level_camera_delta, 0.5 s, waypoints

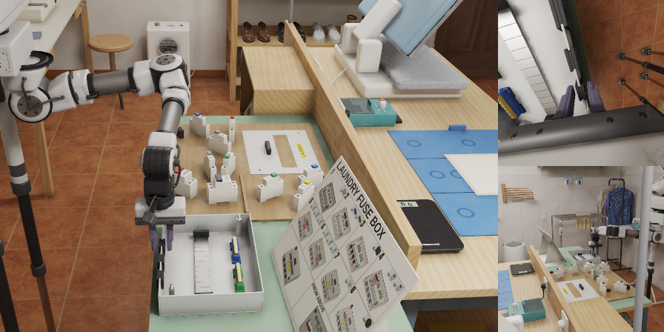R -171 830 1058, 0 100 0, -100 0 -9, 24. Base. Camera 881, 2 50 87, 100 -4 0

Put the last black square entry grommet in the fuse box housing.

R499460503 B500500500
